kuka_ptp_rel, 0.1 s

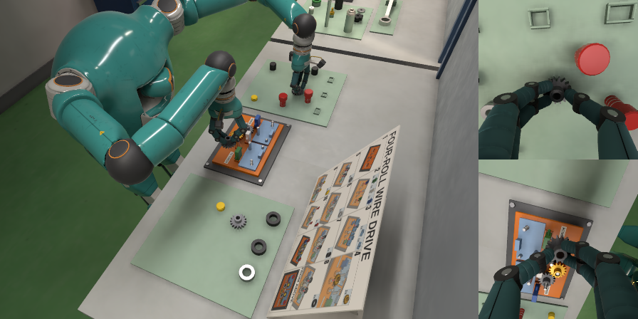R joints 105 53 -61 111 97 -100 -114, 434 -83 109, 0 0 -100, -96 -28 0, 9, tips 0 -13 145, 12 12 146, -12 14 146. L joints 92 76 -69 96 -86 86 -55, 522 310 27, -1 1 -100, -11 -99 -1, 15, tips 0 17 145, 12 -16 146, -12 -16 146. Torso joints 424. Base. Camera 768 -661 786, -31 57 -76, 91 41 -6

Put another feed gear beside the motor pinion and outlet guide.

R: PTP_REL {A1 -0.11, A2 -1.91, A3 -0.43, A4 -1.23, A5 -0.93, A6 0.59, A7 -0.63}
R: GRIP(0.0)
L: PTP_REL {A1 0.05, A2 -0.06, A3 0.00, A4 -0.01, A5 -0.01, A6 0.05, A7 0.06}
L: GRIP(16.8)
